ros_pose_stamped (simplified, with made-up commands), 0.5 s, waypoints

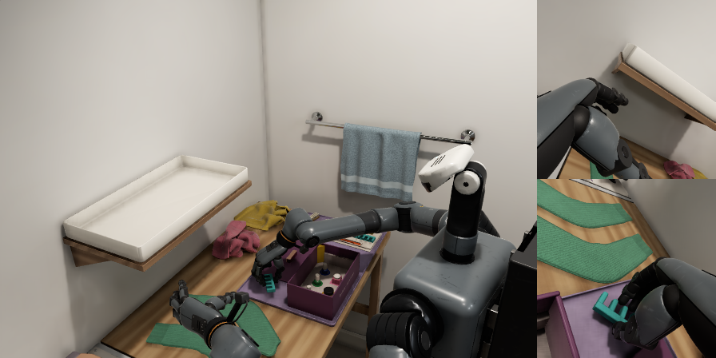R 606 0 52, 0 0 -100, 64 77 0, 23, tips 16 27 123, 25 66 124, 6 67 124, -13 41 61. L 457 359 311, 57 -77 -28, -81 -57 -10, 96, tips 17 13 122, 29 -106 123, 6 -107 125, -18 -107 121. Base. Camera -204 837 974, 62 -65 -43, -74 -67 -4
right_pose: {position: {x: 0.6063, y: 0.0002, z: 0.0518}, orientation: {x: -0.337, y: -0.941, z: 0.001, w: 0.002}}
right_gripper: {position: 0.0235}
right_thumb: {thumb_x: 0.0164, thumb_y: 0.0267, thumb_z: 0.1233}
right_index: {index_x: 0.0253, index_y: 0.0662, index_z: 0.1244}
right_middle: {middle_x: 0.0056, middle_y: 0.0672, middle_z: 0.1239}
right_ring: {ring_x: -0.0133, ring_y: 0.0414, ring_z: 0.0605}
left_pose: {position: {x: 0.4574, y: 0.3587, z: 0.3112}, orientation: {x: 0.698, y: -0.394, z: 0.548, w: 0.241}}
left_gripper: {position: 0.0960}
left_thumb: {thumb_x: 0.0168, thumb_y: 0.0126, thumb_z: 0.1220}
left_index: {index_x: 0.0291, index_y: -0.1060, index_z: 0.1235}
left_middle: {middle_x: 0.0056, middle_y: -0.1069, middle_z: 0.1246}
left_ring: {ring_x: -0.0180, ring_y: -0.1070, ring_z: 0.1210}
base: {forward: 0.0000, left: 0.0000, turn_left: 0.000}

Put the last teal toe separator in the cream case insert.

right_pose: {position: {x: 0.5940, y: -0.0456, z: 0.1229}, orientation: {x: -0.268, y: -0.964, z: 0.001, w: 0.000}}
right_gripper: {position: 0.0086}
right_thumb: {thumb_x: 0.0168, thumb_y: 0.0302, thumb_z: 0.1230}
right_index: {index_x: 0.0253, index_y: 0.0646, index_z: 0.1244}
right_middle: {middle_x: 0.0056, middle_y: 0.0661, middle_z: 0.1240}
right_ring: {ring_x: -0.0132, ring_y: 0.0414, ring_z: 0.0603}
left_pose: {position: {x: 0.4573, y: 0.3586, z: 0.3113}, orientation: {x: 0.698, y: -0.394, z: 0.548, w: 0.241}}
base: {forward: 0.0001, left: 0.0000, turn_left: 0.000}
